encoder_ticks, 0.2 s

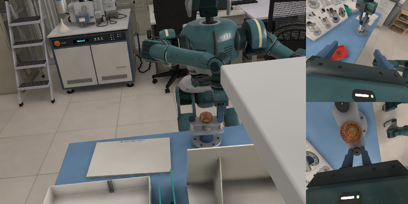R joints 109 16 -105 68 -69 88 148, 545 -78 116, -1 2 -100, -99 15 1, 24. L joints 41 47 -5 110 -78 85 -29, 463 206 205, 32 -83 -46, -94 -34 -4, 110. Torso joints 314. Camera 1476 -317 719, -88 0 -48, 6 99 -10
3293,2233,855,2827,1268,3051,3734,24,2519,2582,1993,3294,1159,3014,1720,110,314

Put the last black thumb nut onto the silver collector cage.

3287,2236,863,2829,1261,3056,3645,39,2519,2582,1993,3294,1159,3014,1720,110,314
